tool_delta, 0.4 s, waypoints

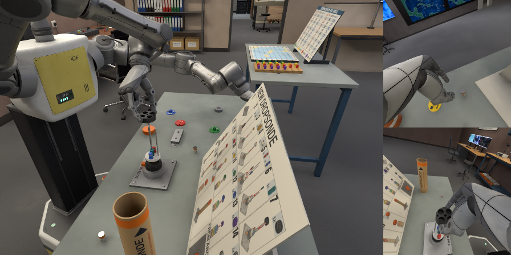R -143 324 618, 30 93 -23, -60 0 -80, 31, tips 13 16 134, 16 77 135, 7 49 67, -11 47 60. L 248 469 769, -3 95 -31, -99 2 17, 17, tips 15 -28 134, 17 -74 135, 7 -47 80, -11 -43 71. Base. Camera 566, -1 52 86, 100 1 0

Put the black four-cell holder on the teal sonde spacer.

R499500506502500499485t501516498i502486497m500499501r500500500 L501500500500500500499t500501500i500500500m500500500r500500500 B500500500
